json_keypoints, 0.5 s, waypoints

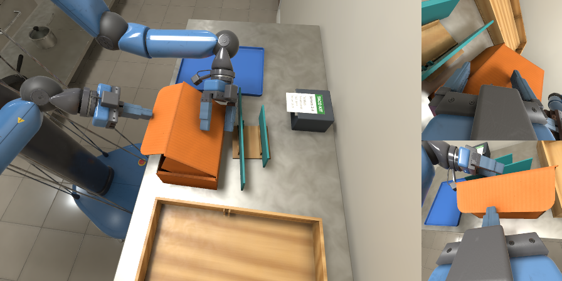R 380 12 1025, 80 24 -56, 20 -97 -14, 0. L 568 30 970, 1 -84 -54, -58 -45 68, 94. Base. Camera 617 -295 1511, -10 46 -88, 99 14 -4
{"right": {"points": [284.9, -16.7, 1091.2, 378.4, 22.2, 1026.0, 382.4, 2.8, 1023.2]}, "left": {"points": [567.4, 130.7, 1035.0, 535.2, 4.6, 1008.6, 601.5, 55.4, 931.0]}, "base": [0.0, 0.0, 0.000]}

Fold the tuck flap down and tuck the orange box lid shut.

{"right": {"points": [326.0, -12.8, 1050.5, 414.4, 26.0, 978.5, 418.3, 6.1, 975.5]}, "left": {"points": [566.2, 130.9, 1033.8, 534.7, 4.5, 1008.0, 599.5, 55.7, 929.6]}, "base": [-0.2, 0.1, 0.000]}
